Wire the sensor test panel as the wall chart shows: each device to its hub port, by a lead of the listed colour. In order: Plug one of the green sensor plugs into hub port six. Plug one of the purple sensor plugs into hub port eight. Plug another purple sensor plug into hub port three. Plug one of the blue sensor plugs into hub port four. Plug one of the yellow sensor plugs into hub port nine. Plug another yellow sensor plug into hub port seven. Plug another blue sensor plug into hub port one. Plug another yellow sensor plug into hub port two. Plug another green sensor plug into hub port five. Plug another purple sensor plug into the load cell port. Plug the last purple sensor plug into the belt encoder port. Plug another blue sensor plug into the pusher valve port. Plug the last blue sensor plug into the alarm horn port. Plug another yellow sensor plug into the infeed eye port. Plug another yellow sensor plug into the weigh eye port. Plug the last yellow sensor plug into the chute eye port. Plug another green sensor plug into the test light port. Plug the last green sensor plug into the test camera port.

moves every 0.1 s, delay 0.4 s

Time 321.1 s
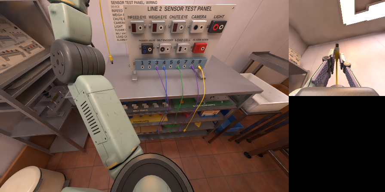C545 R460394382486409539595500533013e461528314 E510545

R508499494499505498500
R511499493497507497500
R514499489496509496500
R519500487496511496500e491496488
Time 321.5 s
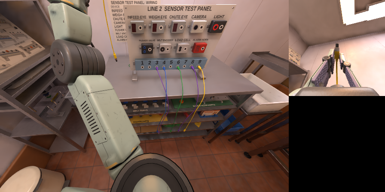C545 R460394381486409539595500532013e461528314 E510545

R525502483495513495500e492501493
R529504479494515494500e494504498
R533508474494517493500e494506500
R537512470493518493500e497509505
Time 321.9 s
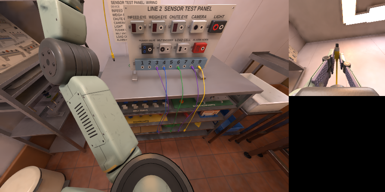C545 R465393378486411543597496523013e458527310 E510545

R539516468492518493500e499507505
R542518467491518492500e500503503
R545522466490519492500e502500502
R547525468489519492500e505498503
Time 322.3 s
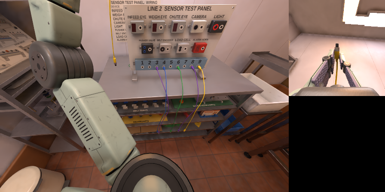C545 R476395370489415552599489503013e455528309 E510545

R548528471488518492500e509496504
R550529473487518491500e514493506
R552530475486519491500e519491508
R552532479485520491500e522491509
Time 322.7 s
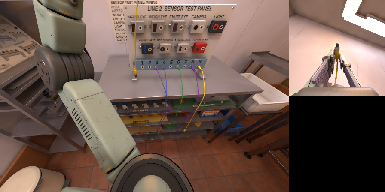C545 R494403356496424564595477479013e455530310 E510545

R552533483483521491500e525492511
R552534487483521491500e528494513
R553535491482521491500e530497515
R553536495482521491500e531500516
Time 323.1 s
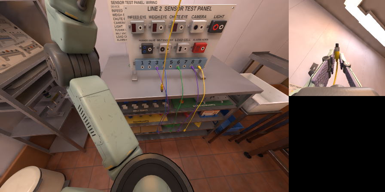C545 R514415345506436577583461461013e460528313 E510545

R551536499482521492500e531505517
R551537502482521492500e532510520
R550540506481521492500e532516522
R549541509481521493500e531521523
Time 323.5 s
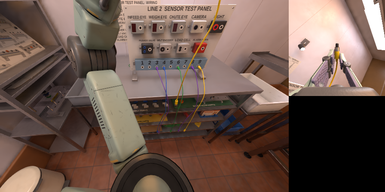C545 R535430339523454586563440451013e471526318 E510545

R546543513481520494500e528527522
R543544515481519495500e527532522
R540546518482518496500e523535520
R538548520482517498500
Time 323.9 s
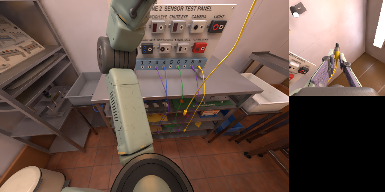C545 R559447340547474584537419455013e487532329 E510545

R534551523482515500500
R530552524483514502500
R525553525484512505500e511536510
R521555526484511508500e506531507
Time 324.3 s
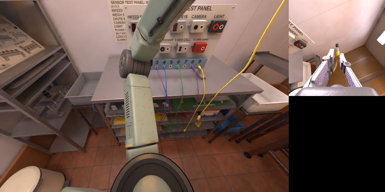C545 R574463345565489575522408468013e495542335 E510545

R516557526485510511500e502528505
R512557526486509513500e496521503
R507559527487507515500e494517502
R503558526488506517500e496511501
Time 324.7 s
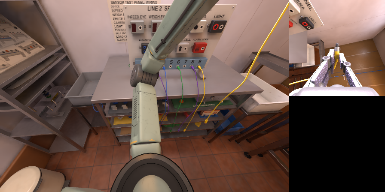C545 R587485355578508561520403487013e501558341 E510545

R500559525489506520500e497506500
R496559525490505522500e499502500
R492558524492504524500
R490559523493504526500e502494500
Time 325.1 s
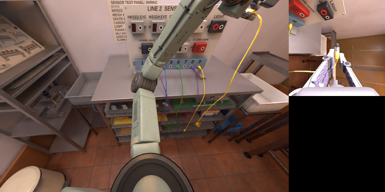C545 R593512367581536545539408504013e501570343 E510545

R487559522493504528500e491482497
R484559522494504530500e487470495
R480557521495504531500e492464494
R479555520495504531500e500466493
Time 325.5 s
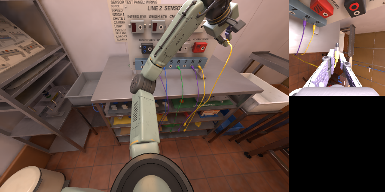C545 R592533376570562534563423511013e500570343 E510545

R478551520496504530500e510472494
R478546519497503528500e517480496
R484532515498502520500e516485497
R490519512499502513500e514491498
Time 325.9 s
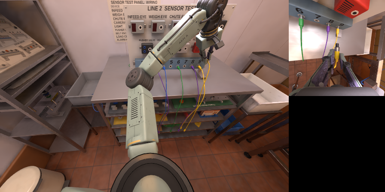C545 R586558385540589524589457512013e497561341 E510545

R494509508500501507500
R498505504
R499502501500500501500
hold
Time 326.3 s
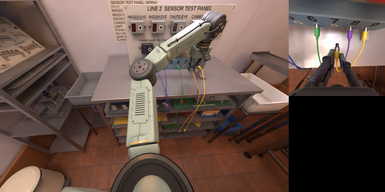C545 R577578393503598518599495509013e504551339 E510545

hold
hold
hold
hold
